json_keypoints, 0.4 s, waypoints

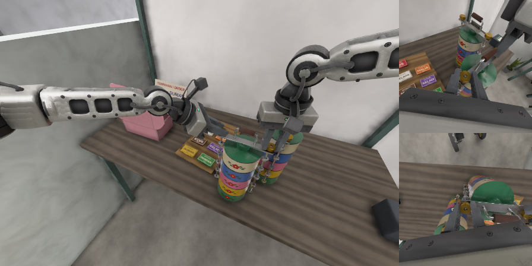R 408 -197 301, 0 0 -100, 15 99 0, 23. L 473 -68 303, 18 -80 -58, -98 -22 0, 24. Base. Head 0 42. Camera 124 0 603, 74 0 -67, 0 -100 0
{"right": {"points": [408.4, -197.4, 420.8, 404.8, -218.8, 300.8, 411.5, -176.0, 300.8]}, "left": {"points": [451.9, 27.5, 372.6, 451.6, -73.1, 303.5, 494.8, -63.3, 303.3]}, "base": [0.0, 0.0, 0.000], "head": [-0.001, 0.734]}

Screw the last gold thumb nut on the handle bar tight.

{"right": {"points": [408.3, -197.6, 420.8, 392.2, -206.2, 300.8, 424.0, -188.6, 300.8]}, "left": {"points": [451.6, 27.6, 372.8, 452.3, -72.8, 303.9, 493.1, -63.7, 303.7]}, "base": [0.0, 0.1, 0.000], "head": [-0.004, 0.734]}
